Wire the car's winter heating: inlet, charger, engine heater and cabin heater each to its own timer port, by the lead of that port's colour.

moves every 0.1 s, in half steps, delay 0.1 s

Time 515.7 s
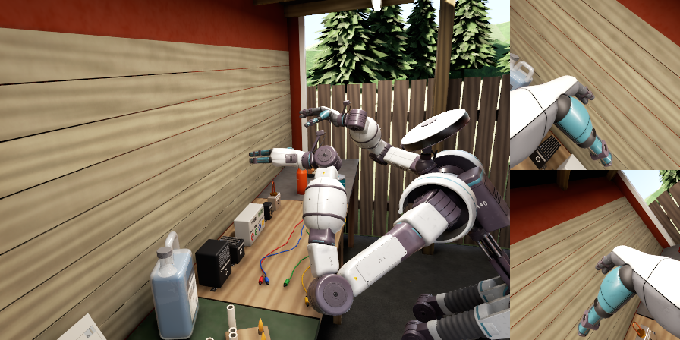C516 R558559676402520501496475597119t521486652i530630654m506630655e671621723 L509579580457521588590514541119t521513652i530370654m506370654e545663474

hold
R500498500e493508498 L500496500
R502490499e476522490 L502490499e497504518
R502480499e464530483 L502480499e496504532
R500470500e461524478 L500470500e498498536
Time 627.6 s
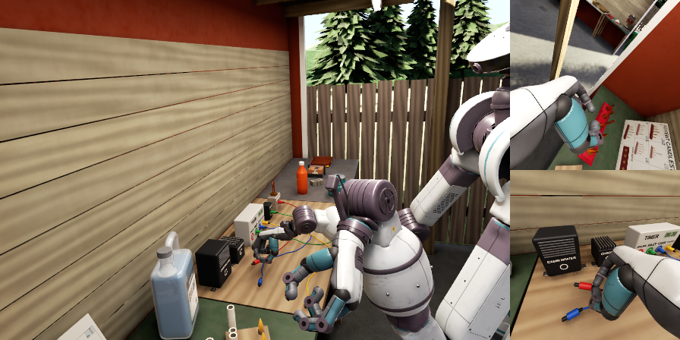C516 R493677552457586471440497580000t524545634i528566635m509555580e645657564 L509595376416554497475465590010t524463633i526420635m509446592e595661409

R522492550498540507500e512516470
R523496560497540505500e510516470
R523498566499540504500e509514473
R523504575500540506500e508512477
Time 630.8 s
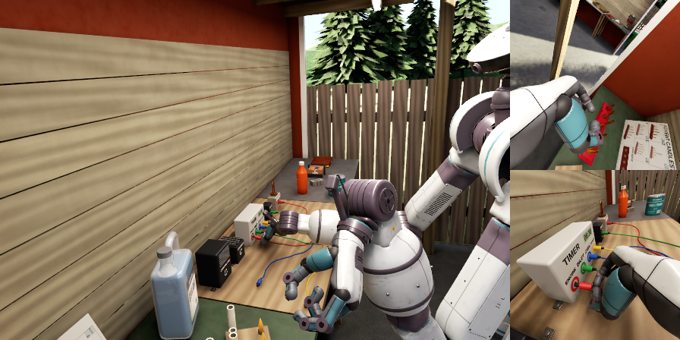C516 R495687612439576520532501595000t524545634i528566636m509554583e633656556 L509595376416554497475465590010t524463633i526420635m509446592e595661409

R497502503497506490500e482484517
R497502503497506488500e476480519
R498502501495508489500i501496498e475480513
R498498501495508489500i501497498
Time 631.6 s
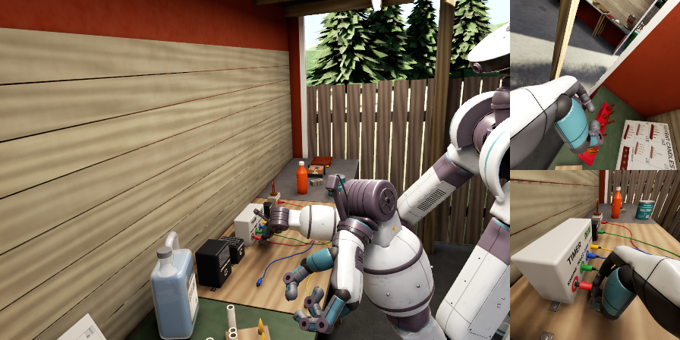C516 R495687613452585521541501591000t524546634i528566636m509554583e625650559 L509595376416554497475465590010t524463633i526420635m509446592e595661409

R492484494494508487500t501505497m500501499e465474510
R493488496498504492500t501506497i501495497m500501498e477482506
Ri501494497m500501498e488490503
Rt502507497m500500498
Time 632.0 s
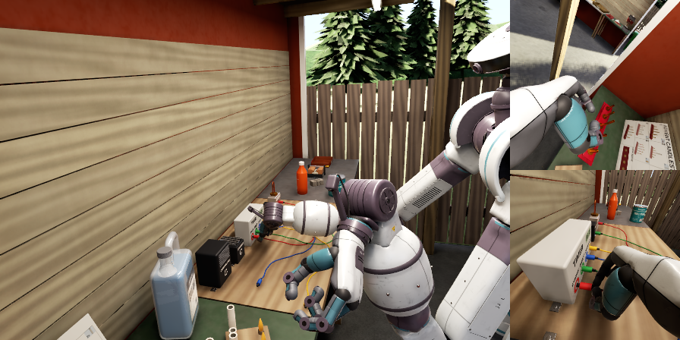C516 R495685611459589520545500589000t523546634i528566636m509555581e619645561 L509595376416554497475465590010t524463633i526420635m509446592e595661409

Rm500500498
hold
Ri501493496
Rt502509496i501492496m500500501
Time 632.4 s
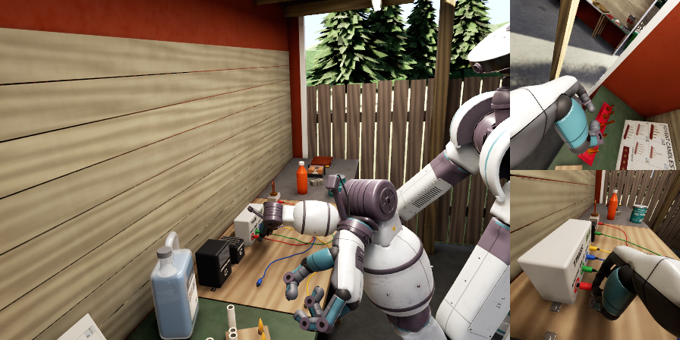C516 R494685611459589520545500589000t523546634i528566636m509556579e619645561 L509595376416554497475465590010t524463633i526420635m509446592e595661409

R492500500i502491495m500499503
R487500504t502510495
R481500505i502490495m500500503
R477500506
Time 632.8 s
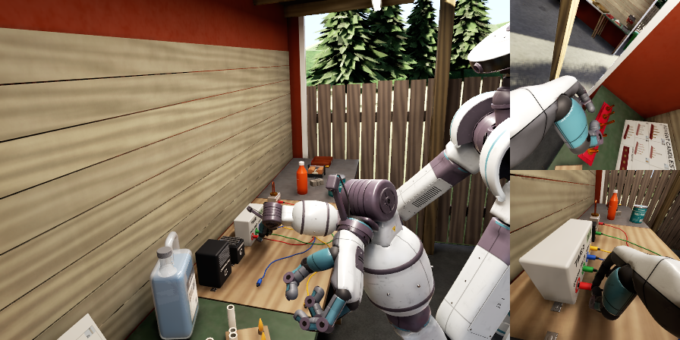C516 R494685612459589520545500589000t523546634i529567636m509555582e618644561 L509595376416554497475465590010t524463633i526420635m509446592e595661409

R471498508t502511494i501489494
R475500507
Rt503512494i502488494m500500499
R485500504
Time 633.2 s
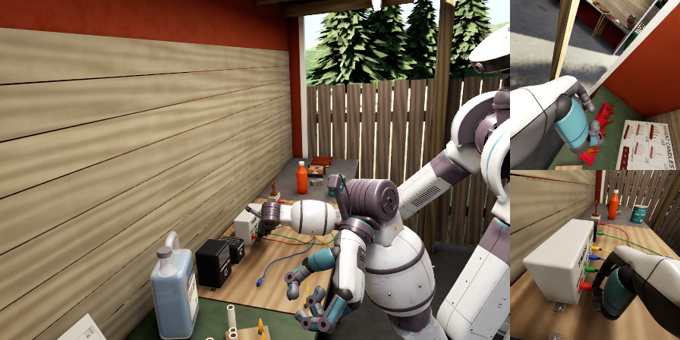C516 R492685612459589521545500589000t523546634i528566635m509555583e616643561 L509595376416554497475465590010t524463633i526420635m509446592e595661409

R490500503t503513493i502487493
R490500503
Rt503515492i501486492m500500499
hold
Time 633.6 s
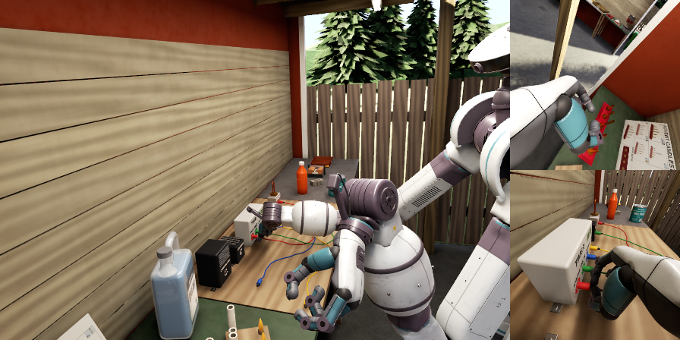C516 R494685612460589521546500589000t526545634i535565636m509555582e617644561 L509595377416554497475465590010t524463633i526420635m509446592e595661409

R482496501
Rt505516491i503485491m500500498
hold
R492500500t504514493i502488493
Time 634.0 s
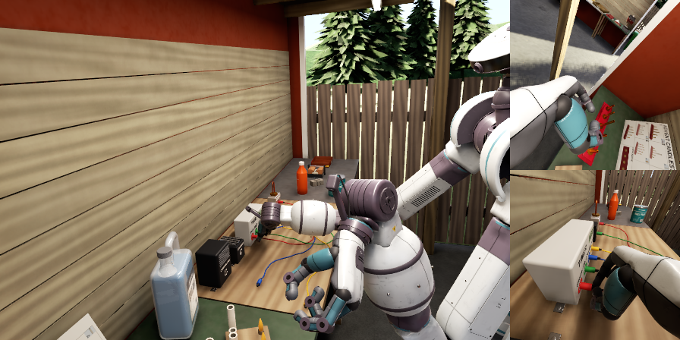C516 R493685612459589521545500589000t522546634i528566635m509555581e616643561 L509595376416554497475465590010t524463633i526420635m509446592e595661409

R496500499t504510495i502491495m500501498
R498498499t502508496i499493496
R495496497t500507497i495494497
R501500498t501505497i498495497
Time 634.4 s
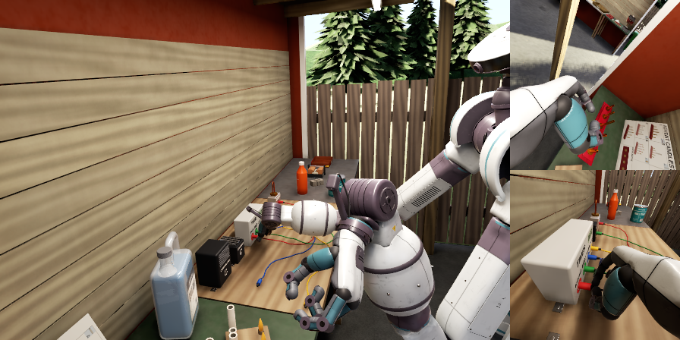C516 R493685612459589520545500589000t523546634i529566636m509556578e617644561 L509595376416554497475465590010t524463633i526420635m509446592e595661409

R503500497t502504498i500496498m500499501
Rt502503498m500499503
Ri501497499m500499504
Rt501503499i500497499m500499505
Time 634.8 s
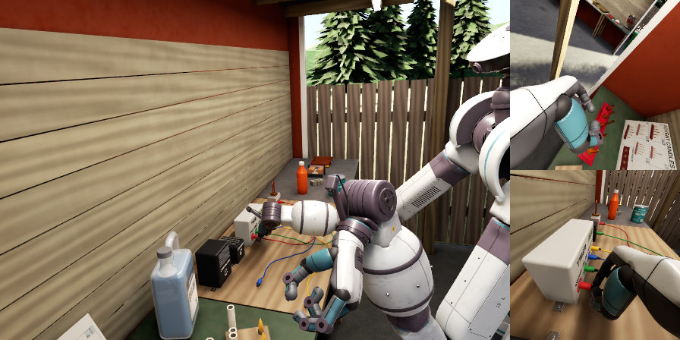C516 R493685612459589520545500589000t523546634i528566636m509555580e617644561 L509596376416554497475465590010t524463633i526420635m509446592e595661409

Rt501502499i500498499
Rt501499499i500502499m500500505
Rt501494500i499509499m500500503
R500500500t500492499i498512499m500500503
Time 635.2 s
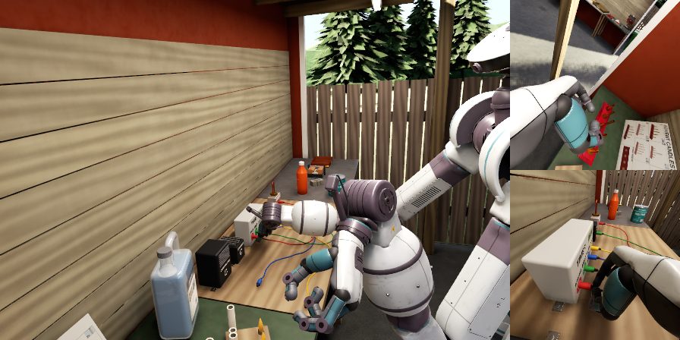C516 R493685612459589520545500589000t524545634i528568635m509554586e617644561 L509596376416554497475465590010t524463633i526420635m509446592e595661409

Ri499510500m500500506
Ri499505500
hold
Rt500499500
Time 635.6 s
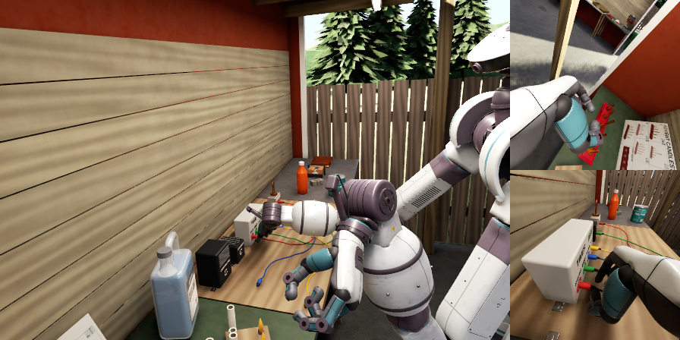C516 R493685612459589520545500589009t524537633i526579635m509554592e617644561 L509596376416554497475465590010t524463633i526420635m509446592e595661409

hold
R500498500
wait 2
R502498499
R508490498
R515480494
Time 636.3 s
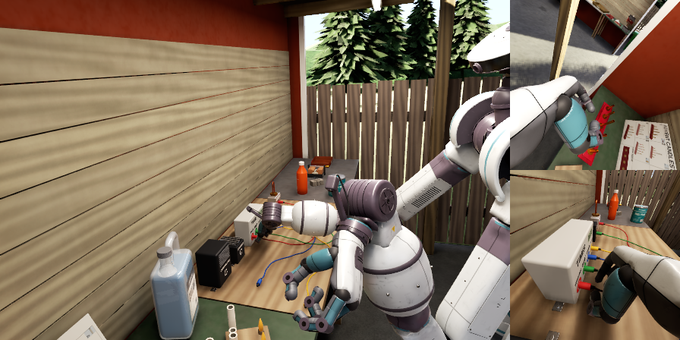C516 R493684611459589520545500589010t524537633i526579635m509554592e618644561 L509596376416554497475465590010t524463633i526420635m509446592e595661409

R523464492
R525454485500496500500
R521456469500484500500e534514518
R512472453499472498500e543518519
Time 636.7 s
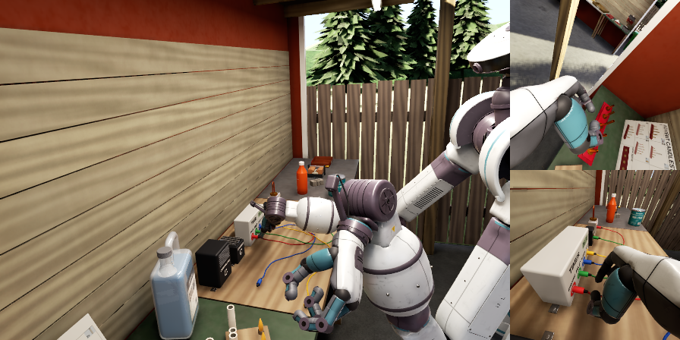C516 R498677609458589520543500590010t524537633i526579635m509554593e621646562 L509595376416554497475465590010t524463633i526420635m509446592e595661409

R505488445499464498500e546518516
R499496442500462500500e543518513
R497500443498460501500e544514515
R496504441498460501500e542514515
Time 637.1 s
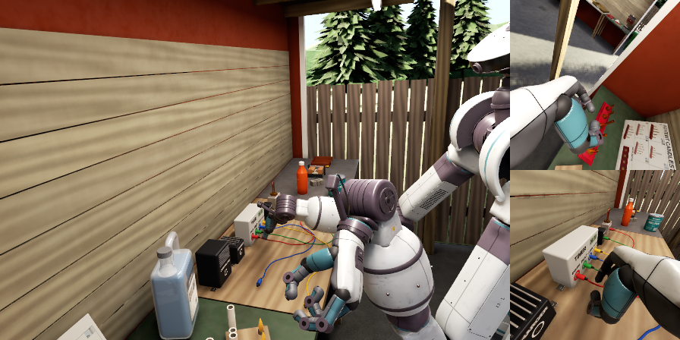C516 R499674598455589510520499598010t524537633i526579635m509554593e630650565 L509595376416554497475465590010t524463633i526420635m509446592e595661409

R496502441498458501500
R496502441500458500500
R496502441500458500500
R494500440498460501500
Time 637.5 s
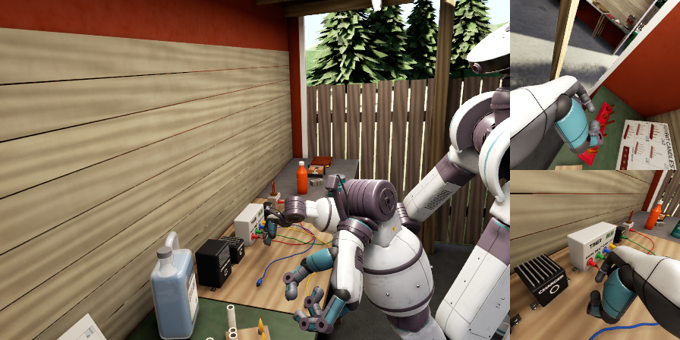C516 R498675585455589497492499600010t524537633i526579635m509554593e637652568 L509595376416554497475465590010t524463633i526420635m509446592e595661409

R494502441498460501500e527498524
R494504441498458501500e524494527
R495504443498458501500e522492527
R494502441498458501500e517492522
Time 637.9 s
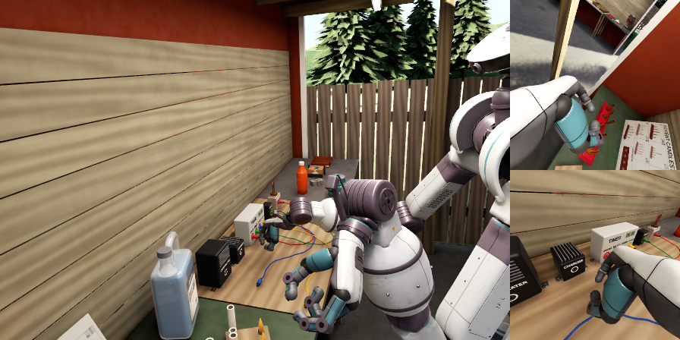C516 R497676572458589484464499593010t524537633i526579635m509554593e642652572 L509595376416554497475465590010t524463633i526420635m509446592e595661409

R494502441498460501500e513492523
R494504441498460501500e509490525
R494508440498460501500
R492512442498458501500
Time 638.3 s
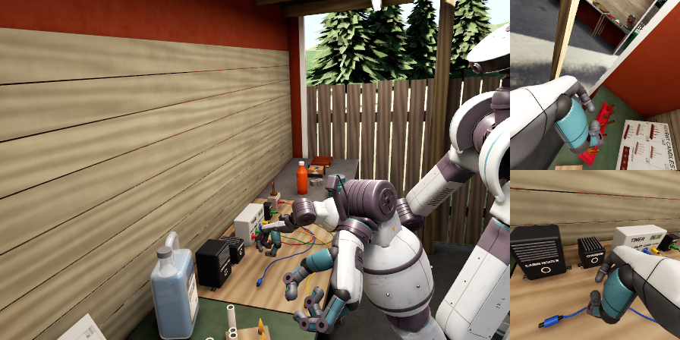C516 R497676560464589473440500580010t524537633i526579635m509554593e644650576 L509596376416554497475465590010t524463633i526420635m509446592e595661409

R492520442498458501500
R493528444498460501500
R493530446498464501500
R493528454498468501500
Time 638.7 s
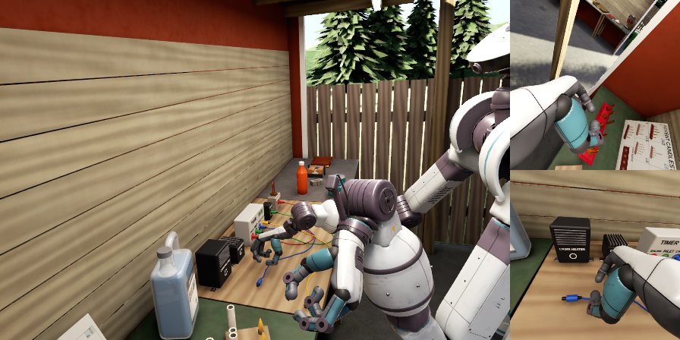C516 R496681547473589464420500560010t524537633i526579635m509554593e644648579 L509595376416554497475465590010t524463633i526420635m509446592e595661409

R495522466498476501500
R497516480498484501500
R497508490
R499502498500496500500
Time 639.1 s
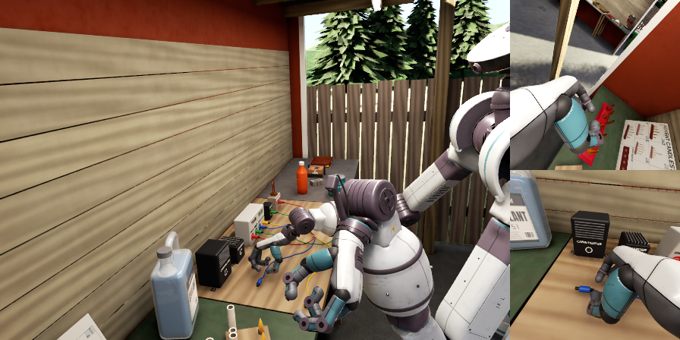C516 R495685541478589460412500547010t524537633i526579635m509554593e642647581 L509595376416554497475465590010t524463633i526420635m509446592e595661409

hold
R500500500500500500500
hold
hold
